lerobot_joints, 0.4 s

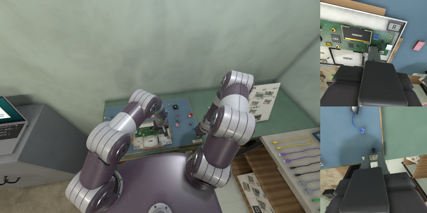R joints 32 35 40 109 -1 -4 -31, 287 -331 53, 0 0 -100, 0 -100 0, 24. L joints -40 51 29 80 1 20 39, 375 -78 39, 0 -1 -100, -1 -100 1, 0. Torso joints 828. Base. Camera 11 -13 854, 57 -9 -81, -16 -99 0
{"right_j1.pos": 32.1, "right_j2.pos": 35.0, "right_j3.pos": 39.8, "right_j4.pos": 109.5, "right_j5.pos": -1.1, "right_j6.pos": -4.2, "right_j7.pos": -31.0, "right_grip.pos": 25, "left_j1.pos": -40.1, "left_j2.pos": 50.7, "left_j3.pos": 29.5, "left_j4.pos": 79.8, "left_j5.pos": 0.5, "left_j6.pos": 19.6, "left_j7.pos": 39.1, "left_grip.pos": 0, "t1.pos": 828.0, "forward.pos": 0.0, "left.pos": 0.0, "turn_left.pos": 0.0}

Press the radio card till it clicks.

{"right_j1.pos": 32.2, "right_j2.pos": 34.9, "right_j3.pos": 39.7, "right_j4.pos": 109.5, "right_j5.pos": -1.2, "right_j6.pos": -4.0, "right_j7.pos": -30.9, "right_grip.pos": 25, "left_j1.pos": -40.1, "left_j2.pos": 50.8, "left_j3.pos": 29.5, "left_j4.pos": 79.8, "left_j5.pos": 0.7, "left_j6.pos": 19.7, "left_j7.pos": 38.9, "left_grip.pos": 0, "t1.pos": 826.8, "forward.pos": 0.1, "left.pos": -0.1, "turn_left.pos": 0.0}
